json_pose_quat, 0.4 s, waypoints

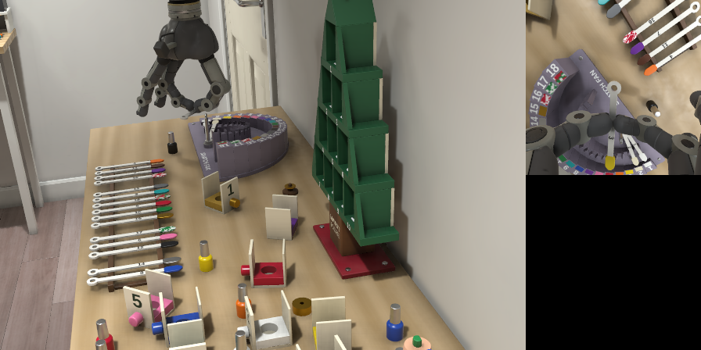R 716 44 111, -1 -1 -100, -34 94 0, 1, tips 0 -14 158, 30 102 172, 0 10 160, -30 103 172. Camera -6 -944 513, 61 68 -41, 72 -69 -6
{"arm": {"position": [0.716, 0.044, 0.111], "rotation": [0.007, 0.170, -0.985, 0.002], "gripper": 0.001, "thumb": [0.000, -0.014, 0.158], "index": [0.030, 0.102, 0.172], "middle": [0.000, 0.010, 0.160], "ring": [-0.030, 0.103, 0.172]}}

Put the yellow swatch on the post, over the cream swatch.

{"arm": {"position": [0.791, 0.095, 0.103], "rotation": [0.000, 0.271, -0.962, 0.002], "gripper": 0.000, "thumb": [0.000, -0.011, 0.157], "middle": [0.000, 0.006, 0.158], "ring": [-0.030, 0.102, 0.172]}}
